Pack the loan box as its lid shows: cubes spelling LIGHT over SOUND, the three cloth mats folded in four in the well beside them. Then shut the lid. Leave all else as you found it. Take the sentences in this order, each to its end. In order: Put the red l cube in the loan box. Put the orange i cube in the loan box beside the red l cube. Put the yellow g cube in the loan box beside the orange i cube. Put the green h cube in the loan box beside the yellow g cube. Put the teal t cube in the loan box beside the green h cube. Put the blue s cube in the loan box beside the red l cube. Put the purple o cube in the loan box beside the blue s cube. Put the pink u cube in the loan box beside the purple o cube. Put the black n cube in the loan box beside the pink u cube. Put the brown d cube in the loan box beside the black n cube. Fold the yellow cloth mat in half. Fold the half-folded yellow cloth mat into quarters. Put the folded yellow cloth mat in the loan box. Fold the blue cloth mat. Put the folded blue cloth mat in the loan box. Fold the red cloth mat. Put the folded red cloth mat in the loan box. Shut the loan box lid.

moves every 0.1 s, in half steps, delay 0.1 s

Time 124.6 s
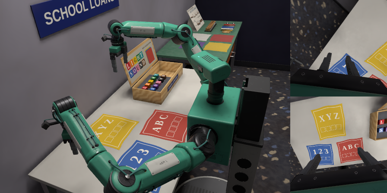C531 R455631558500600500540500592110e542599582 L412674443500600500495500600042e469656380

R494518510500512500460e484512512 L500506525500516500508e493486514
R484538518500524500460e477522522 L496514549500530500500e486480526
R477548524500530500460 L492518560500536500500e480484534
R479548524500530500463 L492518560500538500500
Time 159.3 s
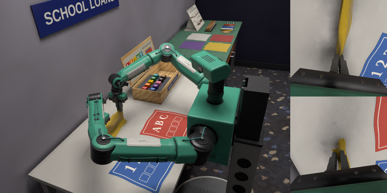C531 R441715573500600500591500459011e523636612 L420716521501600500591500458003e445663431

R473532515 L473530515
R471530515 L472530513
R469528516 L470528514
R469528516 L469528516
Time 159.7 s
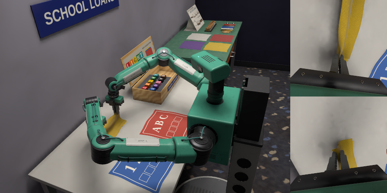C531 R435722576500600500591500459011e518642611 L414723524501600500591500458003e444667435

R469528516 L469526516
R467528515 L469524518e498512533
R467526515 L469524516e499510535
R469526516 L469524516
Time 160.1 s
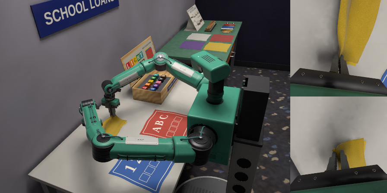C531 R427728579500600500591500459011e513648608 L406729527501600500591500458003e443670441

R469526516 L469526516
R471524515 L469522516
R482516509 L482514509
hold
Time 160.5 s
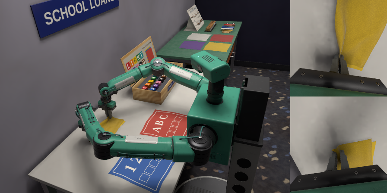C531 R420734582500600500591500459011e508656605 L399735530501600500591499458003e443674447

hold
hold
hold
R502498501500500500540 L500498500500500500540
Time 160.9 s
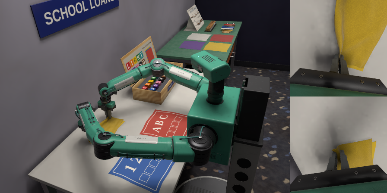C531 R420734582500600500591500459011e508656604 L399735530500600500591500458003e443674448

R502498500500500500540 L502498500500500500540
R504498499500500500540 L502498500500500500540
R504498499500500500523 L502498500500500500527
hold
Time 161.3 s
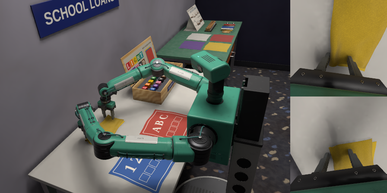C531 R420734582500600500591500459060e508656604 L399735530500600500591500458060e443674448

hold
hold
R500498500 L500498502
R497498503 L497498503
R493498504 L491496506
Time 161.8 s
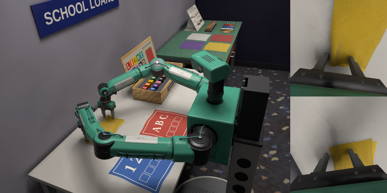C531 R420734583500600500591500459060e508656604 L399735531500600500591500458060e443674448

R491494506 L487494507
R491482504 L489482505
R493466504 L493466504
R496468501 L497468503
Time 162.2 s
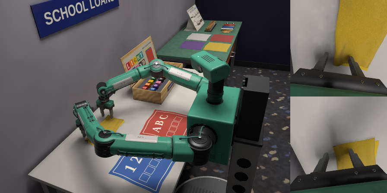C531 R417732584500600500591500459060e507657603 L396733532501600500591500458060e443674451

R500484502 L500484502
hold
hold
R506470490500486500500e498488490 L502486493
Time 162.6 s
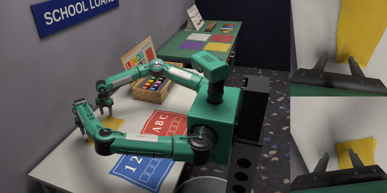C531 R417729584500600500591500459060e507656602 L395730532500600500591500458060e444672452

R507442480500470500500e501474485 L501472487
R510438473500464502500 L502464483
R510456473500464500500 L502466483
R508472475500466500500 L502470485
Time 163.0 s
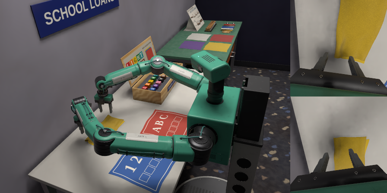C531 R418719580499600500598501478060e508651601 L395725530500600500591500459060e444670450

R506480474500466500500 L504472483
R508486473500464500500 L505472478e501484487
R509486471500464500500 L505472478
R510486473500464500500 L506474476
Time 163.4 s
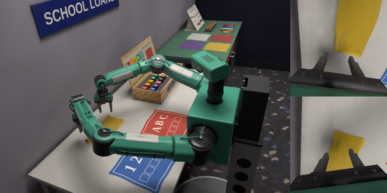C531 R419715574500600500600500504060e508649600 L396719526500600500591500458060e444667446

R508486473500464500500 L506478474
R508486473498466500500 L505478472
R507486471500466500500 L507478471
R508486475500466500500 L510480473
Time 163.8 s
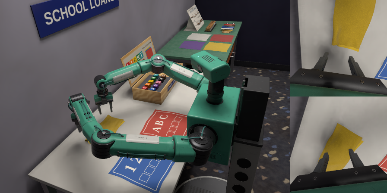C531 R420713568500600500596500529060e508648599 L396715520500600500591500459060e444665440

R510486473500464500500 L509480471
R510486473500464500500 L507480471
R508486473500466500500 L507480471
R508486473500466500500e494498485 L508480473
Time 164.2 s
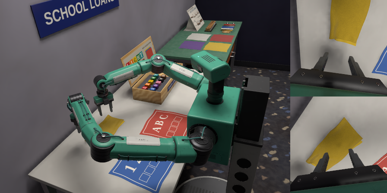C531 R422710562500600500584500553060e508648598 L398711514500600500591500458060e445663434

R508486475500464500500e497496486 L508478473
R510486475500464500500 L510478473
R508486475498466500500 L509480471
R508488473498466500500 L507480471e505490480
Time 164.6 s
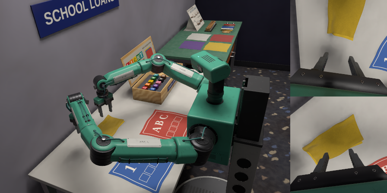C531 R423708557500600500568500574060e507646596 L399707508500600500591500458060e446662428

R508488473500466500500 L508480473
R510486473500464500500 L507478471
R508486475500466500500 L508480473
R507490486500480500500 L506486484
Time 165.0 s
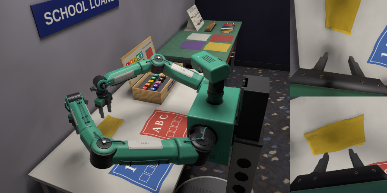C531 R424705551500600500546500589060e507646594 L400703502500600500591500458060e447660423

hold
hold
hold
hold
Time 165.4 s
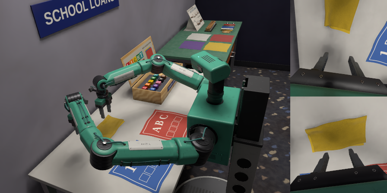C531 R424704550500600500542500591060e507646594 L400702500500600500591500458060e448660421

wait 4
R492534502500500500510
R484568504
R481586505 L502498501
R479582505e478548485
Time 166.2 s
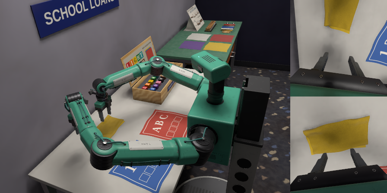C531 R423712550500600500541500591070e505650593 L401702500500600500591500458060e448660421

R482578502
R486568503
R494554501
R499538502
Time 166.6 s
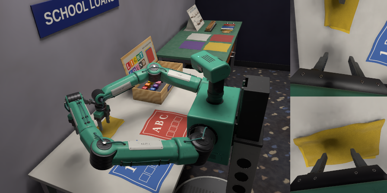C531 R418729551500600500542500591070e501659591 L401702500500600500591500458060e448659421

R502528501
R504524501
R502514501
hold
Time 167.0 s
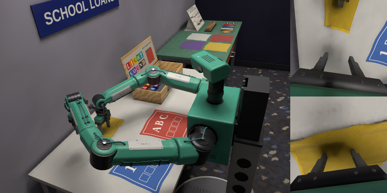C531 R418736551500600500542500591070e500663591 L401702500500600500591500458060e448659421

R502506501
hold
R502506501500500500497
hold
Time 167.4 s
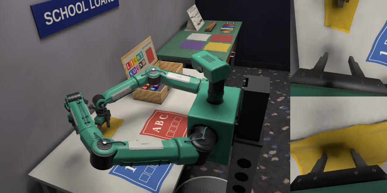C531 R418736551500600500542500591070e500664591 L401702500500600500591500458060e448659421

R502506501498500500497
hold
R502506501500500500497
hold
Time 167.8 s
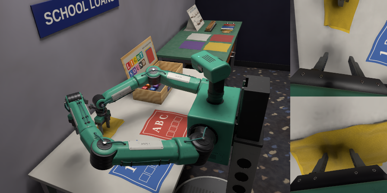C531 R418736551500600500542500591062e500664591 L401702500500600500591500458060e448659421

R502506500500498500497
hold
R504506501498500500497
hold
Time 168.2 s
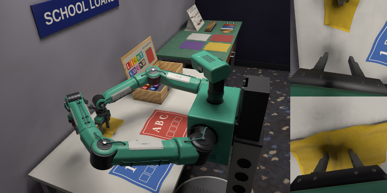C531 R417736551500600500541500591056e500664591 L401702500500600500591500458060e448659421

R504506501500500500497
hold
R502506500500500500497
hold
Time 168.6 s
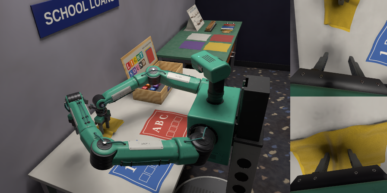C531 R418736551500600500541500591051e500663591 L401702500500600500591500458060e448659421

R504506499498500500497
hold
R504506501500500498497
hold
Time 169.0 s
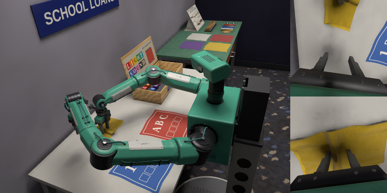C531 R418736551499600500541500591045e500663591 L401702500500600500591500458060e448659421

R502506500500500500497
hold
R504506501498500500497
hold
